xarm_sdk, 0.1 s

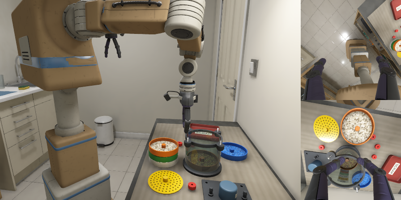R 304 -443 172, 0 1 -100, 71 70 1, 29, tips 0 -23 146, 0 23 147. L 326 117 444, 0 0 -100, 0 -100 0, 126, tips 0 75 146, 0 -74 147. Base. Camera -256 -869 467, 64 72 -25, 75 -67 -2
right.set_servo_cartesian([304.3, -442.8, 172.3, 179.5, -0.3, 134.7])
right.set_gripper_position(197)
right.move_thumb(0.0, -23.1, 145.6)
right.move_index(0.0, 22.7, 146.5)
left.set_servo_cartesian([326.5, 116.6, 443.7, -179.9, 0.2, 0.0])
left.set_gripper_position(850)
left.move_thumb(0.0, 74.6, 146.0)
left.move_index(0.0, -74.0, 146.6)
base.move(0.0, 0.0, 0.0)

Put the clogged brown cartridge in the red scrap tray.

right.set_servo_cartesian([322.9, -473.6, 179.4, 179.9, -0.2, 128.7])
right.set_gripper_position(198)
right.move_thumb(0.0, -22.9, 145.5)
right.move_index(0.0, 23.4, 146.5)
left.set_servo_cartesian([326.5, 116.9, 443.7, -180.0, 0.2, 0.0])
base.move(0.1, 0.0, 0.0)
